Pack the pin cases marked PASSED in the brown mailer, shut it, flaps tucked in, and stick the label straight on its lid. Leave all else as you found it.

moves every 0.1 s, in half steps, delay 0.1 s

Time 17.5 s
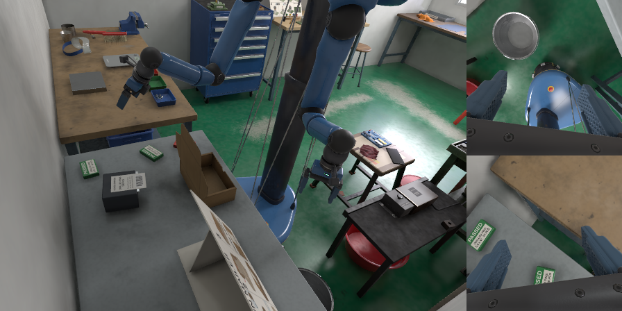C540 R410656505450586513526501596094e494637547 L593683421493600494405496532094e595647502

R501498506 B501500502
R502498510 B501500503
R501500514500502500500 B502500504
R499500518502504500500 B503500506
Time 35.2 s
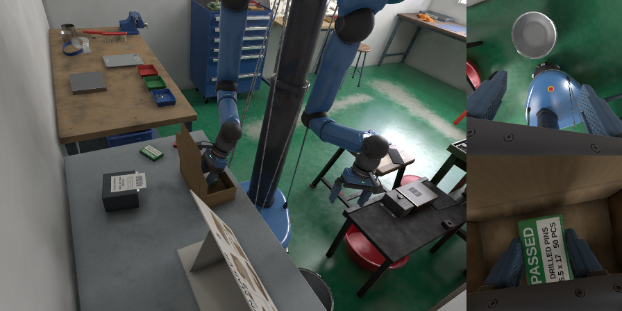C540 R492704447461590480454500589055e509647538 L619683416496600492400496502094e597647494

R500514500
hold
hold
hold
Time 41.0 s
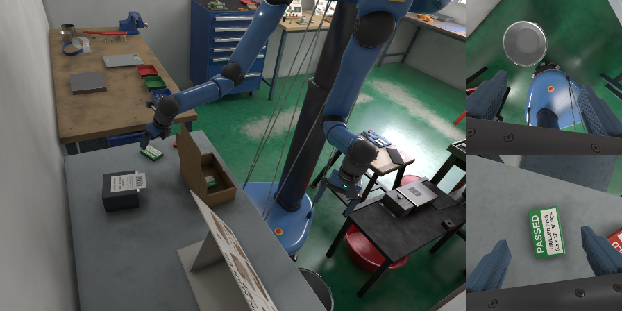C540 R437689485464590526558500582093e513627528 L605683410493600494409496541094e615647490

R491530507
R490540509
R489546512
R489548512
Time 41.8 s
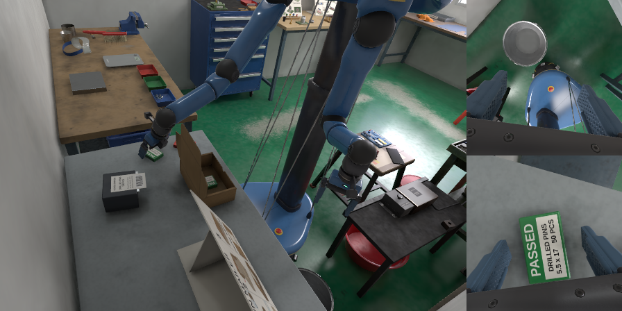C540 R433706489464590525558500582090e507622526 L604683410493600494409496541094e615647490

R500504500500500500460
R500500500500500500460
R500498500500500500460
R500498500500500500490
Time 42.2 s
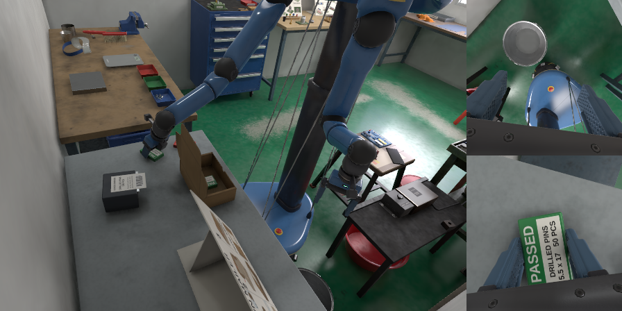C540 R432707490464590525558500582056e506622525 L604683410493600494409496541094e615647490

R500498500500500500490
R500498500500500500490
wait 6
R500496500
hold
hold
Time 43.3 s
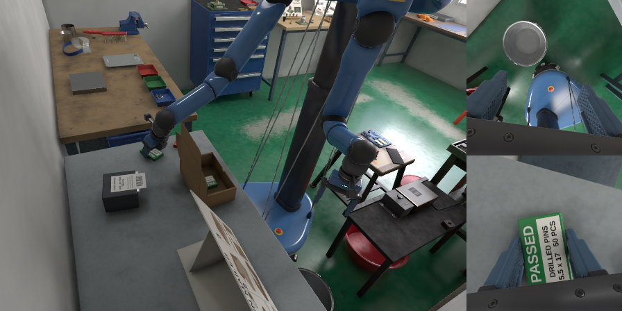C540 R432707490464590525558500582055e506622525 L604683410493600494409496541094e615647490

hold
R500478500
R502458501500498500500
R512450511500494500500
R521446521498488501500
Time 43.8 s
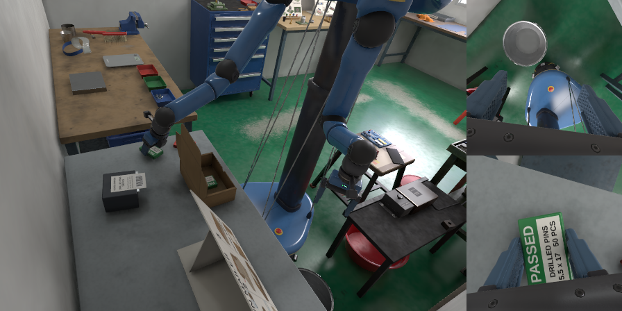C540 R433701490464590525557500582055e511627530 L604683410493600494409496541094e615647490

R530444527498482501500
R544446531498476501500
R556448530499472502500
R571452517499468502500
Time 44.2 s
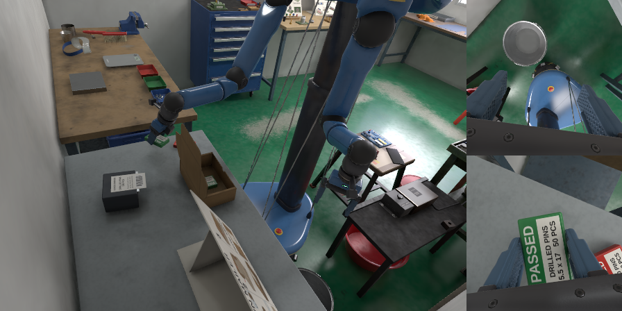C540 R441689496460590517543502590055e524639543 L604683410493600494409496541094e615647490

R584458501498466501500
R588466481500466500500
R590476464501468498500
R590486451503468495500
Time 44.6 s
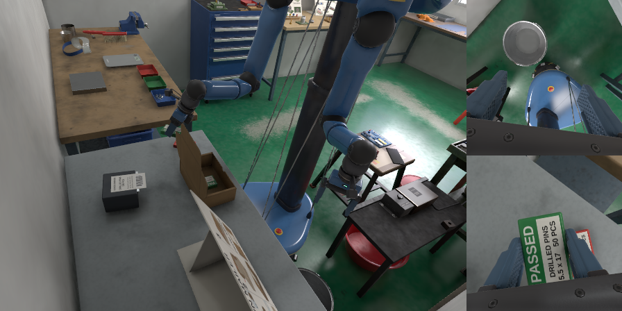C540 R457681496456590506522504598055e535644550 L604683410493600494409496541094e615647490

R586492444503468495500
R581498435503468495500
R577502428503468495500
R567506421503466497500
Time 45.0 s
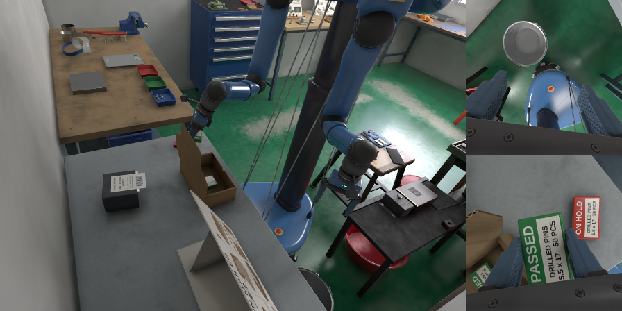C540 R478679482459591497494501600055e541645550 L604683410493600494409496541094e615647490

R556508411502464499500
R543514404498466501500
R531516404497470503500
R518516412497474503500
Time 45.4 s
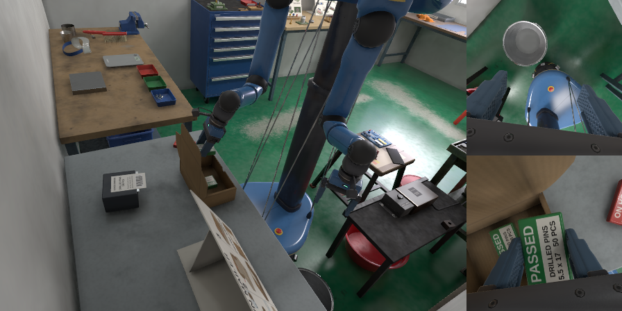C540 R489682463461591488469499595055e541642542 L604683410493600494409496541094e615647490

R512514424497478503500
R509510443497482503500
R506506461499488502500
R501502481
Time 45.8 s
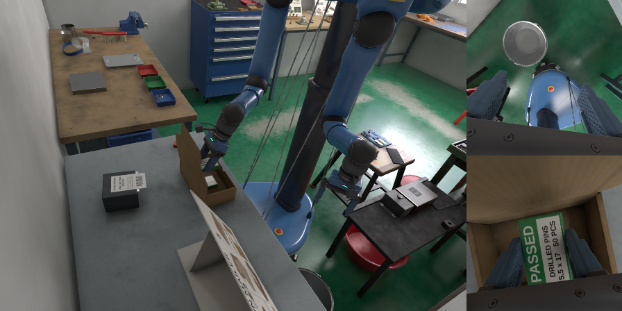C540 R492685448461590481455500589055e540640534 L604683410493600494409496541094e615647490

hold
R500498500498500501500
hold
hold
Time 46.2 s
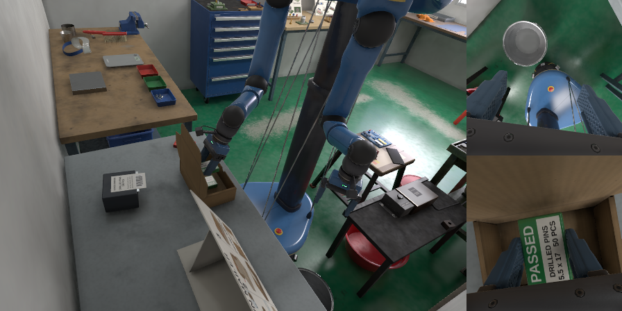C540 R492686446461590480454500589055e540639534 L604683410493600494409496541094e615647490

R500514500
R500532500
R501542502
R501546502
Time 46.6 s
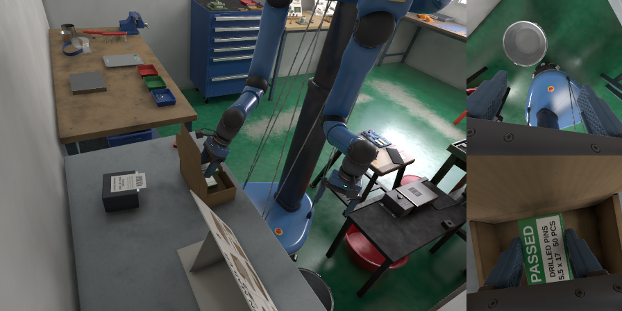C540 R492690446461590480454500589055e540640534 L604683410493600494409496541094e615647490

R500540500
R500530500
R500524500
R500522500500500500512
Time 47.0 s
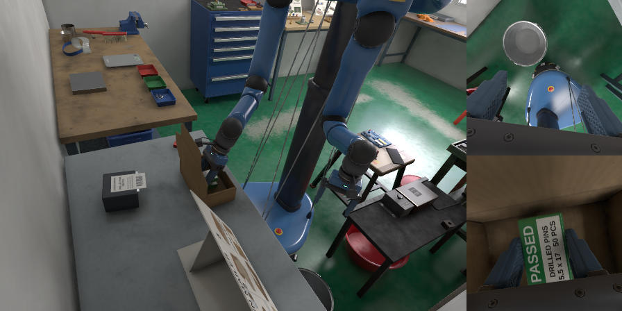C540 R492699446461590480454500589055e540639534 L604683410493600494409496541094e615647490

R501512502
hold
hold
hold
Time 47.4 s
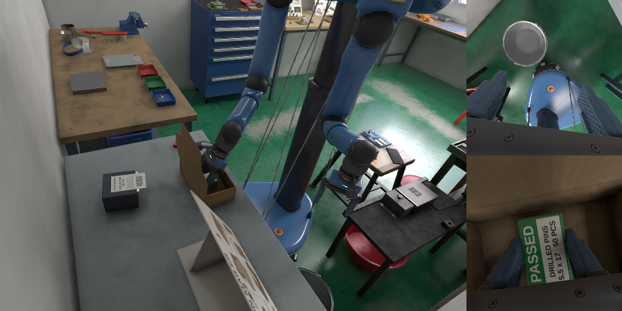C540 R492702446461590480454500589061e540639534 L604683410493600494409496541094e615647490

hold
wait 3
R500500500
R500502500
hold
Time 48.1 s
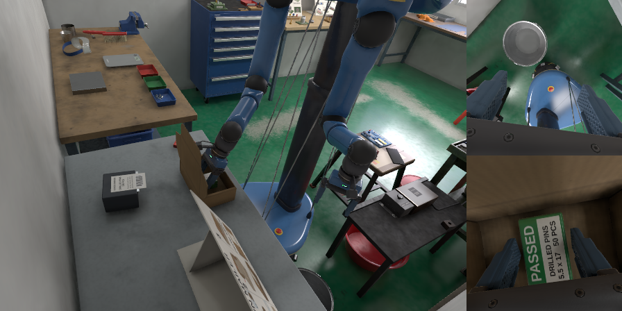C540 R492702446461590480454500589067e540639534 L604683410493600494409496541094e615647490

hold
hold
R500480500 L489500499498516501500
R502456499 L476498496498534499500
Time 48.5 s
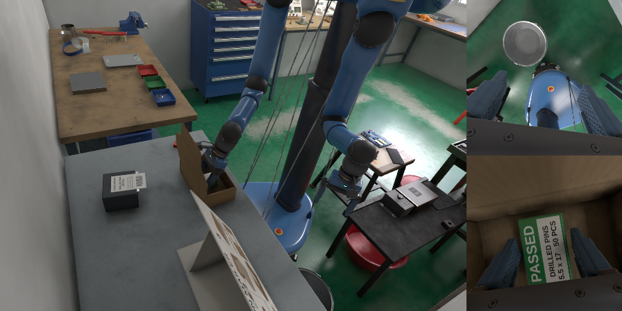C540 R492700446461590480454500589067e540639534 L604683410492600494411496545094e615647490

R505436503 L463498496496548499500
R509422510499502498500 L455498496494562500500
R510418528495514491500 L449498496494572500500
R508420550491528484468 L445498495494578500460
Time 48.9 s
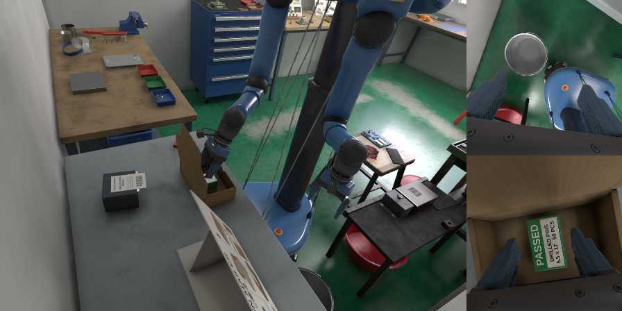C540 R494684449463591480458503591067e541641536 L594683409491599494440499580094e615647487

R502428560488536479500 L443496496494580502460
R496440559487540475500 L441496496492578502460
R488456553487540475500 L441496498492578502500
R480468545486540473500 L443494497490578503500
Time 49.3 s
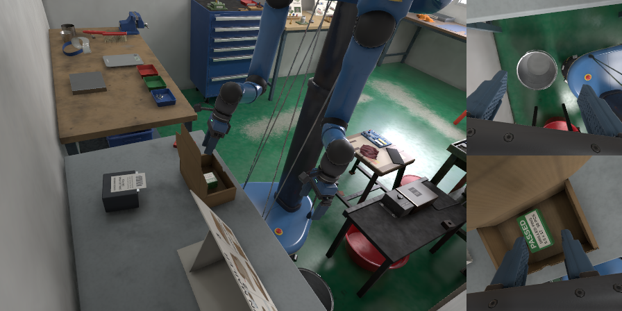C540 R493670462473594479487518598035e540642542 L581682408487599495498504600083e614647482

R473476537488540472500 L446494499490578503460
R471484531488540472500 L444492499490580503467
R470486527486538473500 L444492499491580505500
R470484525486538473500 L446490499491578505500
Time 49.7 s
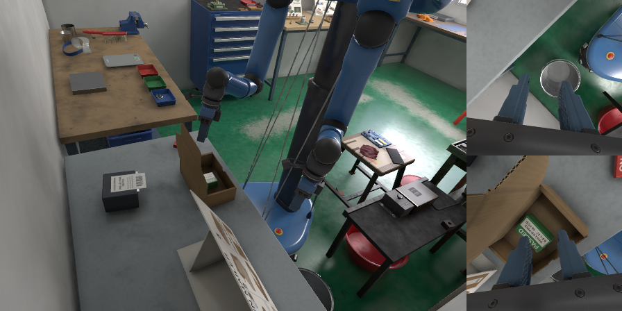C540 R488667468485596476517526595035e536642544 L570681407483599497549511586035e613647479

R471482523488538472500 L446488499489578505500
R471478523488538472500 L444488499487578506500
R470476519487540475500 L446488499487578506500
R467476516487540475500 L445484497485578506500
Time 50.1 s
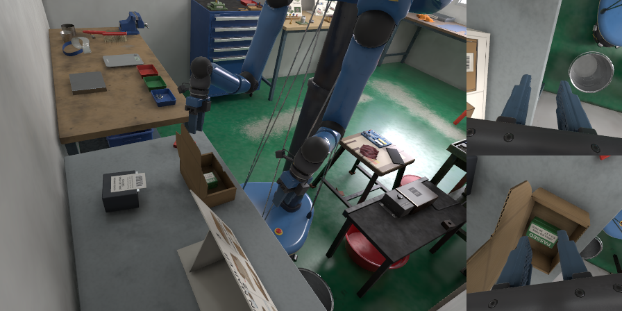C540 R480661474498595468554528579035e530641545 L556678407478598500592520535035e608647472

R461480509487540475500 L445482497485578506500
R455484502487538475500 L447482496485578504500
R451490497487534477500 L447482496483578505500
R453494495490530480500 L445482495483578507500
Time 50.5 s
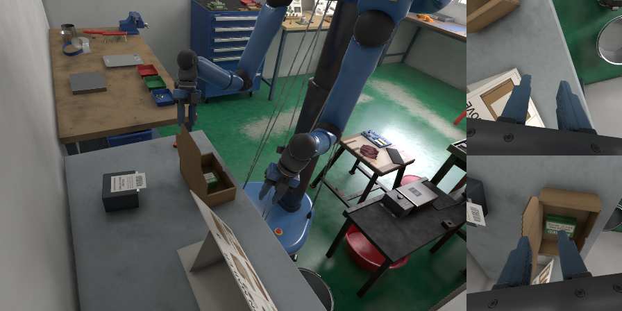C540 R470658475506590457579522557035e523639545 L544674406475597502593524474035e603645465

R463498494492524486500 L446480494483578507500
R473500493493516491500 L447478496483576505500
R487500498496508495500 L447478496483576505500
R496498499 L447480496481578507500
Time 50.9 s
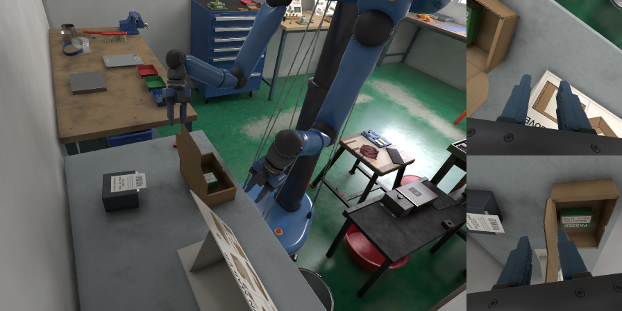C540 R464658473507588453587517545035e519638545 L532670405474596505561520423035e595643459

L448480498481578507500
L448478498481578507500
L446478501481578507500
L447480503481576507500
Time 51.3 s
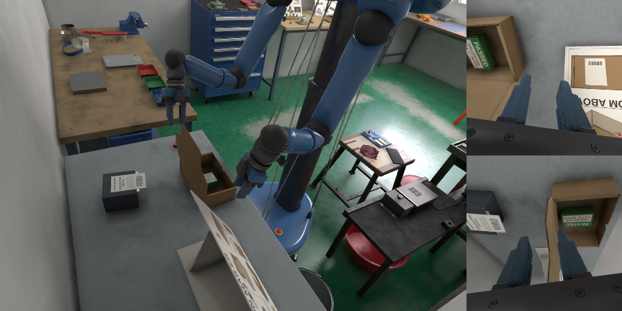C540 R464658473507588453587517545035e519638545 L520666405472596508505509401035e587639454

L446482507481576507500
L446482509483578507500
L446482509484578509500
L449482510484576509500
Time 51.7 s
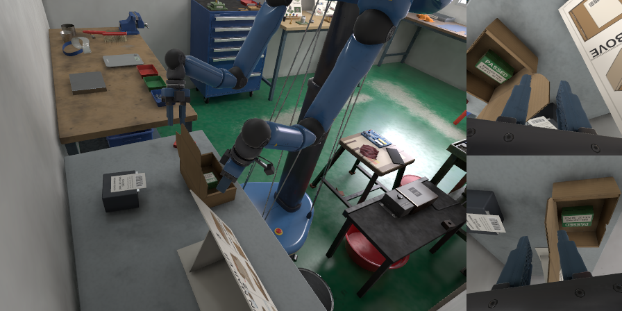C540 R464658473507588453587517545035e519638545 L507662406473595512448495415035e579634449

L453484511484570509500
L459486510488560508500
L471490506491546507500
L481492505493532506500
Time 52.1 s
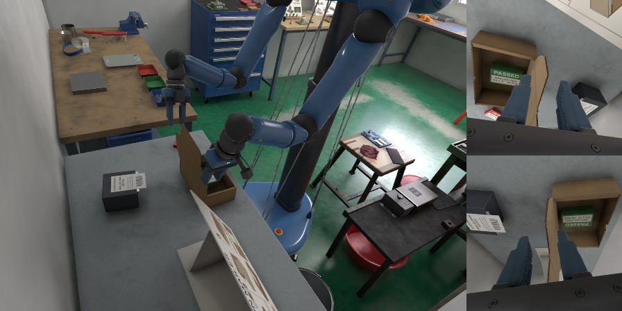C540 R464658473507588453587517545035e519638545 L499659408474595515418486445035e573631447

L488496503497516503500
hold
hold
hold
R501504498503500495500 L501504502503500495500
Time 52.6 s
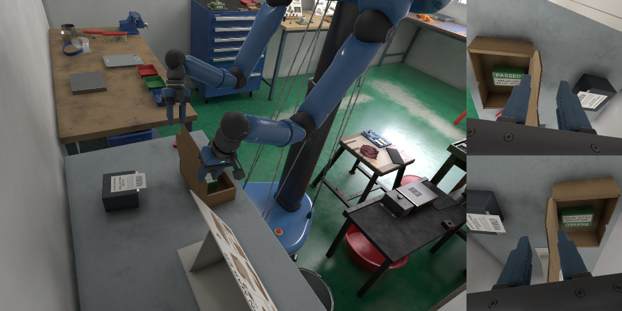C540 R464658473507588453587517545035e519638545 L497659408473595516413483455035e571629447

R503510495507500488500 L501510502505500488500
R503512495508500485500 L499512502506500486500
R504514493508500485500 L497516503508500483500
R507522488506500486500 L497524505506500486500
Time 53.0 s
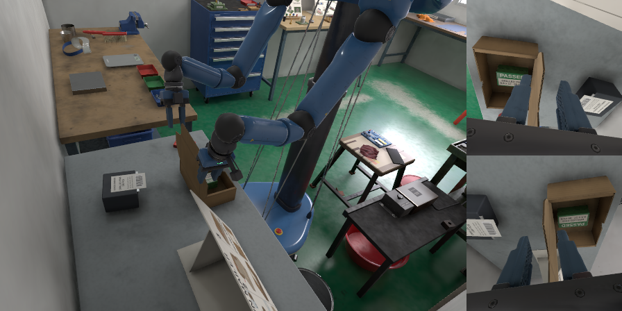C540 R464660472515589457588507546035e515635542 L497661409482596520411493454035e567625445

R508530485505500488500 L498532509506500490500
R509532487 L496534509503500495500
R507530488 L496530509
R504518493 L500520506
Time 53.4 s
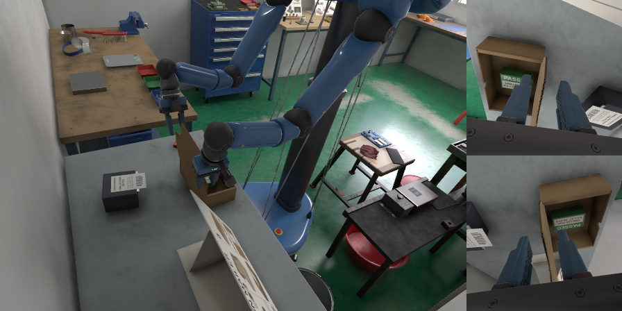C540 R466667469521589460589500546035e515634540 L496668411488597523411500454035e566625445

hold
hold
R500500500500500500464 L500498500500500500464
hold
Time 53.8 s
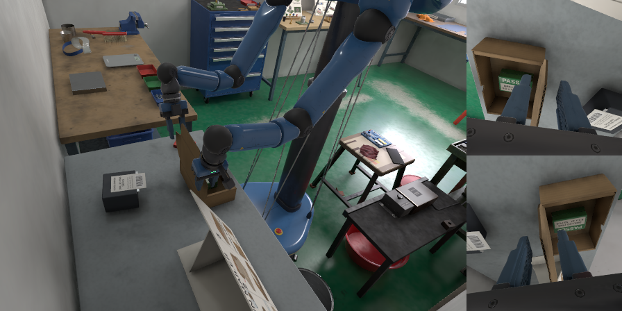C540 R466668469521589460589500546035e515634540 L496670411488597523411500454035e566625445

hold
hold
hold
hold
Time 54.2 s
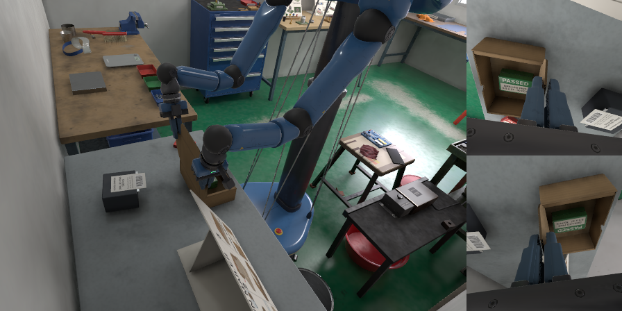C540 R466668469521589460589500546002e515634540 L496670411488597523411500454002e566625445

hold
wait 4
L498498499
hold
hold
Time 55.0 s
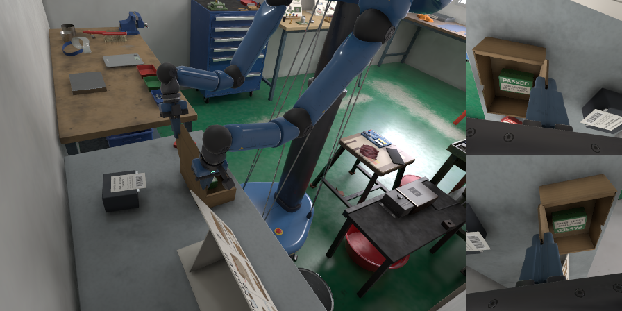C540 R466668469521589460589500546002e515634540 L495670411488597523411500454002e566624445

R502498501
R502498501500502500500 L502498501500498500500
R504498501500514500500 L505498503500486500500
R507498502500524500500 L507498504500476500500
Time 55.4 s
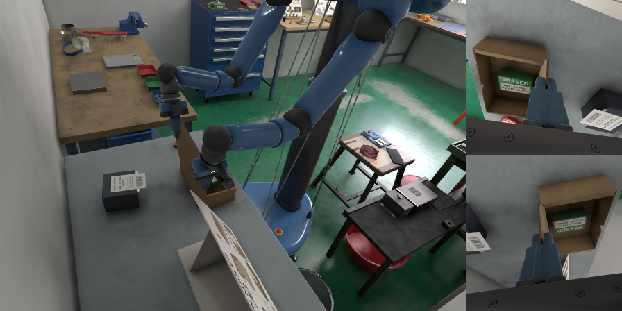C540 R466668469519589459591500542002e516635541 L496670411487597522413500450002e566625445

R509498504500530500500 L508498506500470500500
R509498504500532500500 L510498507500466500500
R511498503500538500500 L511498509500462500500
R511500503500544500500 L509500510500456500500
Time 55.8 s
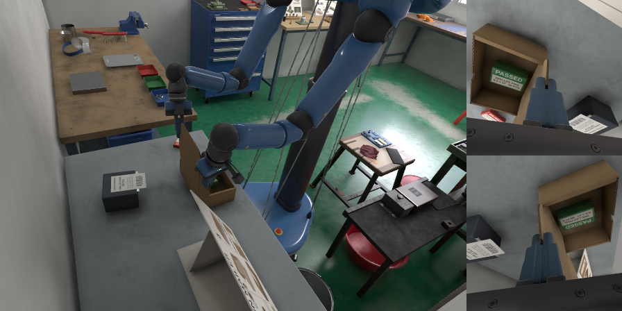C540 R468668469508589455598500517002e523639545 L498669413482597518429500430002e571630449

R513500501500546500500 L510500512500454500500
R512498499500546500500 L510498512500454500500
R512498499500546500500 L508498514500454500500
R512498499502546499500 L506500515500454500500
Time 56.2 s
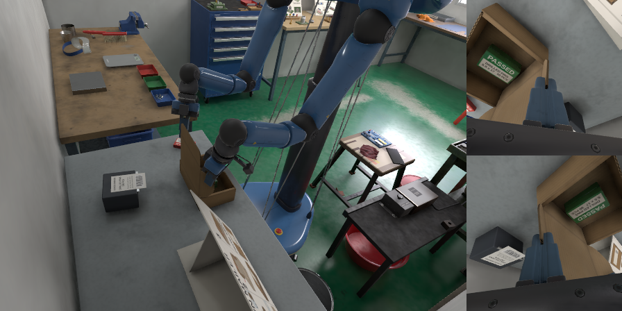C540 R471668469491589455598501482002e530642548 L499669415476596511458499409002e576634454

R512500497501546498500 L504500513501454498500
R512500497499546498500 L504498513501454498500
R513498494500546500500 L502498516500454500500
R511498495500546500500 L502498516500454500500
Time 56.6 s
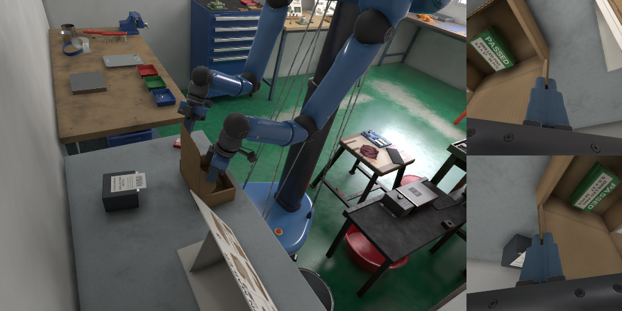C540 R473668468476589461585500448002e535644549 L500670418474597502493500400002e579637459

R510498493500544500500 L500500515500454500500
R510500493500544500500 L500500515500454500500
R514500492497546503500 L502500516499454504500
R517502495493546510500 L505504519495456512500
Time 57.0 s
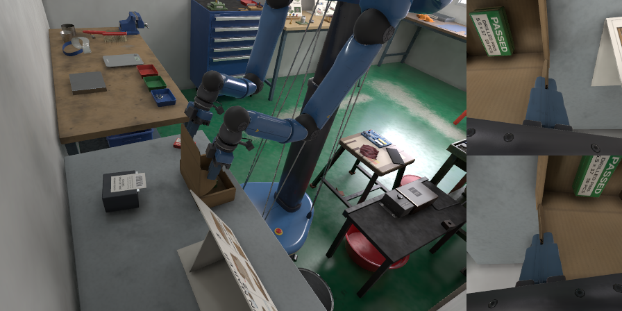C540 R476668467463588471562501421002e538644547 L500670421474596492528500404002e582639463

R525508501485540521500 L512510521492460523500
R533514507479534529500 L521516523489466534500
R534518511478520533500 L527520521486480539500
R531520514479508535500 L528522517482492538500
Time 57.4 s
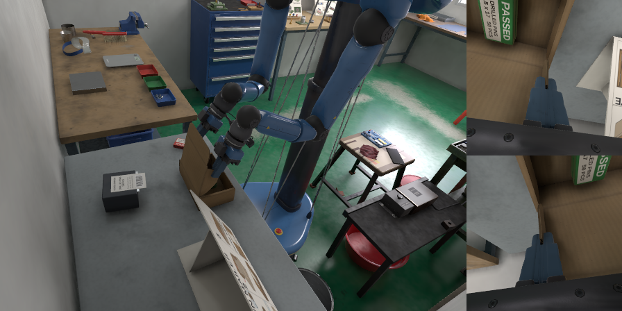C540 R481671467441576473541499409002e544646553 L503672425459588477550501414002e593644471

R529524515479502537500 L525526514482498538500
R527526513481500537500 L522528512482500538500
R524528512481500537500 L522530510479500537500
R522530510481500537500 L519530509481500535500
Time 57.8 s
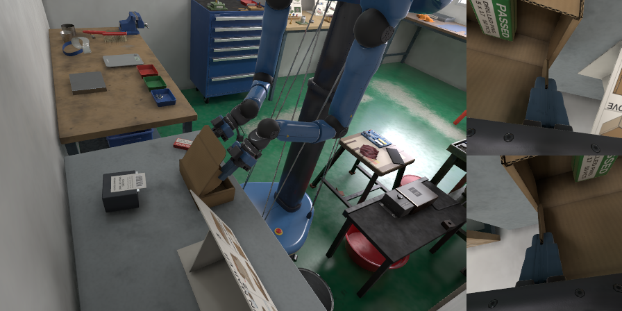C540 R487677471420547463540496408002e552647570 L509678429433565463551504414002e620647484

R519528509484498532500 L517528508484500532500
R514524506486498525500 L512524507486500525500
R510520506489500520500 L509522504487500520500
R507518504490500517500 L505518503490500517500
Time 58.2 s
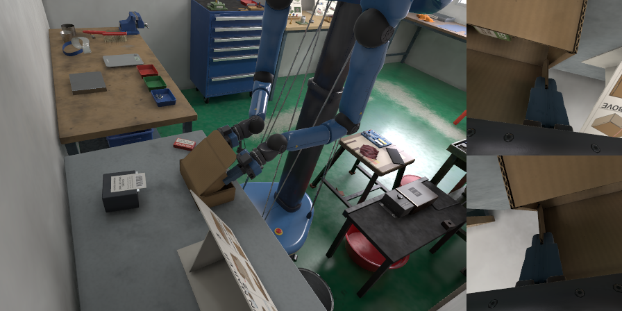C540 R490682472412524458542495409002e552647573 L512684430421544457550505413002e630646488

R504510501494500510500 L503512503494500510500
R502504499
R502500499499500498500
hold
L500502500499500498512
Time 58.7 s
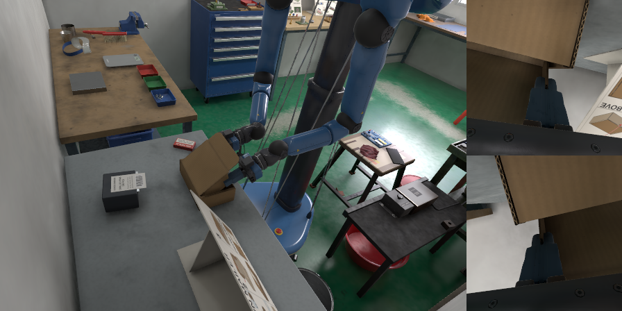C540 R491683473411519458542495409002e552647573 L512685430419539456549506413002e631645489

hold
hold
L500500500
L502498501
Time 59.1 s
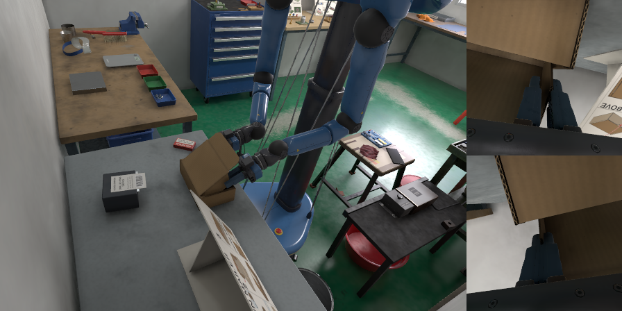C540 R491683473411519458542495409002e552647573 L512685430419539456550506413014e631645489

L517492510
L535482519
L546466531502502493500
L551452542506502484500
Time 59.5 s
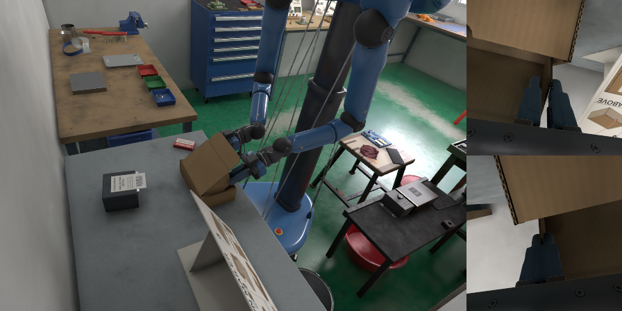C540 R491683472411519458542494410002e552647573 L518681434420541457549505413014e638644492

L548438551509504474500
L538430554512506468500
L527430551514506461500
L513438546517504458500
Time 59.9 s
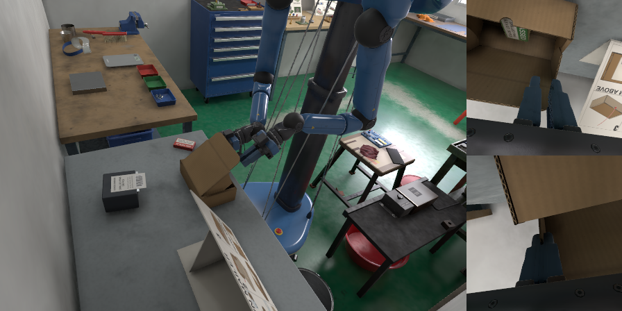C540 R491683473411519458542495409002e552647573 L527667446431562464547501412014e644642490

L485454534521502457500
L462472521522502454500
L458484512520502459500
L463494508517500466500
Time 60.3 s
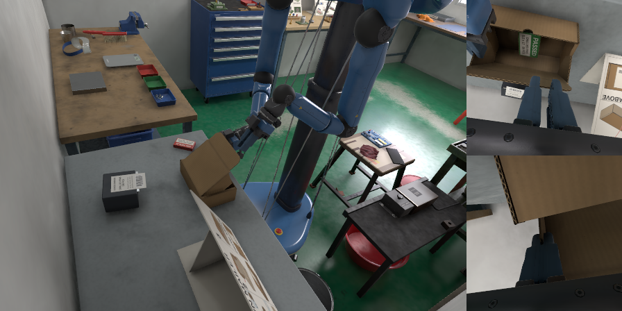C540 R491683473411519458542495409002e552647573 L522660451454585476546500411014e618647482

L470510504515500471500
L477524500510500478500
L492530502503500497500
L505530505494500514500
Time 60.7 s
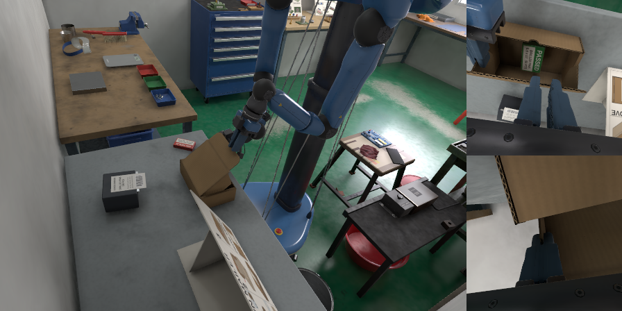C540 R491683473411519458542495409002e552647573 L518664452466592483546500411013e606647479

L508530506489500520500
L505526505490500522500
L501524504490500522500
L501522502490502522500
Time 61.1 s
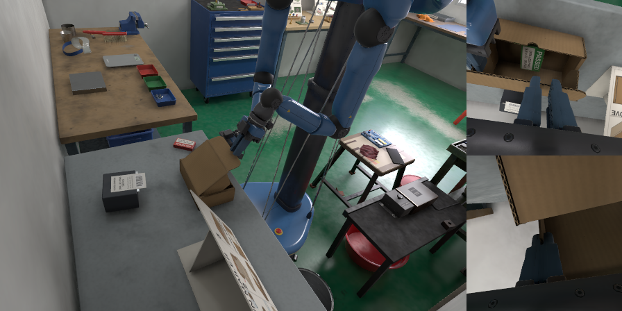C540 R491683473411519459541495409002e552647572 L520669453453585475546500411013e621647482

L498522501490502522500
L498522501490500522500
L498518501491500519500
L498516501492500515500
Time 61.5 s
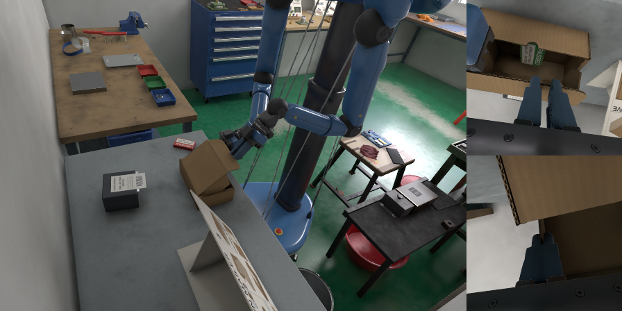C540 R491683473411519459541495409002e552647572 L520673453440574469546500411013e632646484

L498510501495500510500
hold
hold
R501500498499498498512
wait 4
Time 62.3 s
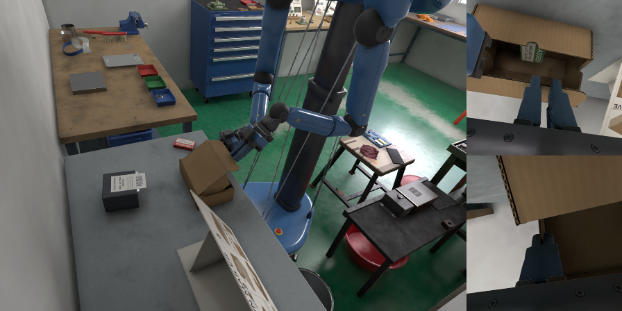C540 R491683473411519459541495409002e552647572 L519674453437571467546500411013e634645484

hold
hold
hold
R502498501
